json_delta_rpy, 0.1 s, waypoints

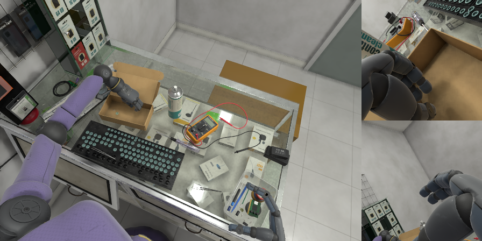R 445 -90 328, -24 96 -12, 89 27 37, 83, tips 17 -11 104, 26 92 107, 7 92 107. L 540 484 35, 12 0 -99, -38 93 -5, 14, tips 17 -26 105, 26 -55 107, 7 -55 107. Camera 277 -20 855, 38 32 -87, 70 -72 4

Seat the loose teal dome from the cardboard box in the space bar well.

{"right": {"position": {"x": -0.6, "y": -0.4, "z": 0.2}, "rotation": {"roll": 0.0, "pitch": -0.1, "yaw": 0.0}}, "left": {"position": {"x": -35.2, "y": 14.7, "z": 30.0}, "rotation": {"roll": -0.3, "pitch": -0.1, "yaw": 0.2}, "grip": 0.16, "thumb": {"thumb_x": 0.0, "thumb_y": 0.2, "thumb_z": 0.0}, "index": {"index_x": 0.0, "index_y": -0.7, "index_z": 0.0}, "middle": {"middle_x": 0.0, "middle_y": 0.1, "middle_z": 0.0}}}
